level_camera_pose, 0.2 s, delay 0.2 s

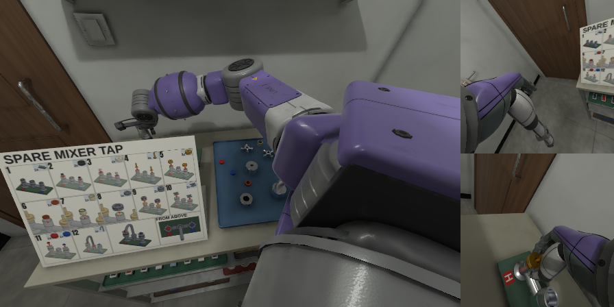R -323 391 485, 0 100 0, -65 0 76, 32, tips 15 23 124, 24 70 125, 6 70 125, -10 43 56. L -424 167 -171, 0 100 0, 86 0 -51, 96, tips 15 12 123, 21 -106 124, 4 -106 125, -13 -107 122. Base. Head -60 43. Camera 486, 0 68 74, 100 0 0
R419598371500600500435500576032t500500500i500500500m500500500r500500500 L394542207500600500586500449096t500500500i500500500m500500500r500500500 B500500500 E500500

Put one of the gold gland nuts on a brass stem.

R419598371500600500503500600018t500501500i500499500m500499500 E501500
